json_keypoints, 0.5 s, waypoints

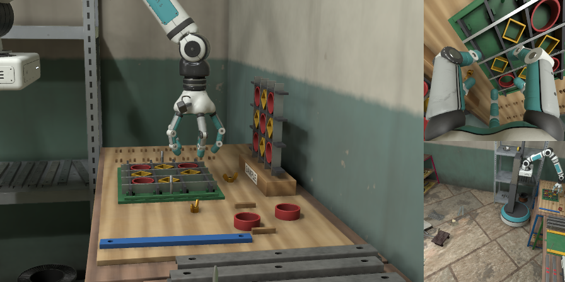R 589 -171 111, 0 -1 -100, -18 98 -1, 84, tips 0 -50 147, 48 -15 146, 30 41 147, -29 41 147, -48 -15 146. Base. Camera 400 -1477 414, 17 96 -21, 98 -17 1
{"arm": {"points": [588.9, -169.3, 230.5, 597.8, -222.1, 111.1, 579.5, -119.4, 110.0], "thumb": [0.0, -50.3, 146.6], "index": [48.2, -15.4, 146.4], "middle": [29.5, 40.7, 146.8], "ring": [-29.2, 40.5, 146.9], "little": [-47.8, -15.4, 146.5]}, "base": [0.0, 0.0, 0.000]}

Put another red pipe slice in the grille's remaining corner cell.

{"arm": {"points": [588.6, -173.6, 230.0, 597.5, -226.2, 110.4, 579.2, -122.9, 109.6], "thumb": [0.0, -49.6, 146.5], "index": [48.1, -15.7, 146.3], "middle": [30.4, 41.1, 146.7], "ring": [-29.0, 40.0, 146.8], "little": [-48.2, -15.4, 146.5]}, "base": [-1.4, -116.1, 0.004]}
